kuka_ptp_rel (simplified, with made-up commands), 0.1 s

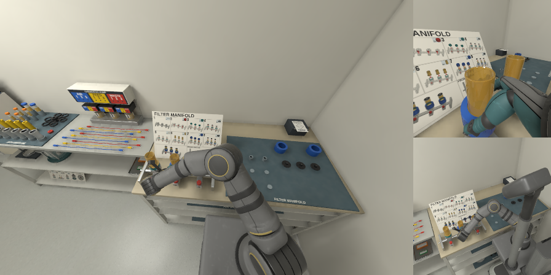R joints -33 54 45 97 86 -86 16, 395 370 924, 61 33 -72, 47 -88 0, 66, tips 10 -1 105, 20 78 107, 4 78 105. Torso joints 578. Base. Camera 20 169 1551, 68 8 -73, 11 -99 0

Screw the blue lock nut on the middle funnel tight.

PTP_REL {A1 -1.24, A2 1.37, A3 -0.28, A4 -2.98, A5 1.50, A6 -2.10, A7 0.54}
GRIP(51.5)
SET_thumb({thumb_x 1.0, thumb_y 1.8, thumb_z 0.0})
SET_index({index_x -0.6, index_y -1.2, index_z 0.0})
